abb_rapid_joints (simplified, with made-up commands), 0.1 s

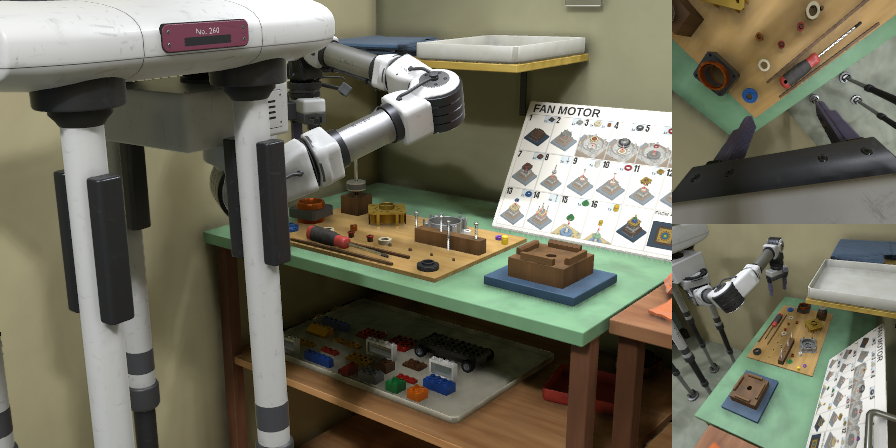R joints 33 106 -69 115 -66 101 -66, 591 188 972, -1 0 -100, -45 -89 0, 85. Torso joints 520. Base. Camera -696 -983 1309, 73 62 -27, 64 -77 -2
MoveAbsJ [33.3,106.1,-69.1,115.3,-65.7,101.0,-65.7], v10, fine, tool0;
g_MoveTo 85.0;
Set_torso [520.0];
Set_base [0.0,0.0,0.0];

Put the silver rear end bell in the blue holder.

MoveAbsJ [38.4,104.3,-72.1,113.0,-69.7,100.2,-64.9], v400, fine, tool0;
Set_base [0.0,-0.2,0.0];
